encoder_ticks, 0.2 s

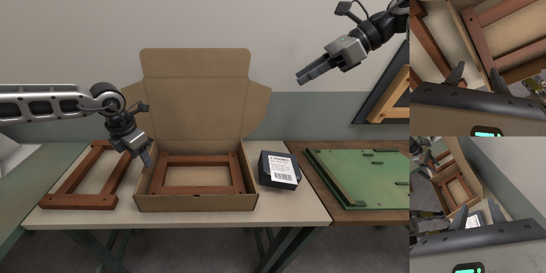R joints 94 45 -64 54 -67 90 -54, 590 -273 1205, 26 66 -71, 93 -36 0, 46. L joints 103 45 -110 99 -85 70 15, 483 195 991, 11 -9 -99, -60 -80 0, 59. Torso joints 461. Base. Head 0 37. Camera 127 0 1348, 80 0 -60, 0 -100 0
3116,2560,1318,2664,1289,3068,1437,46,3217,2565,793,3176,1082,2842,2223,59,461,0,0,2048,2048,2472

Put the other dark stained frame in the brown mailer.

3117,2559,1318,2662,1289,3069,1437,46,3231,2623,765,3133,1071,2849,2341,59,460,0,0,2048,2047,2472
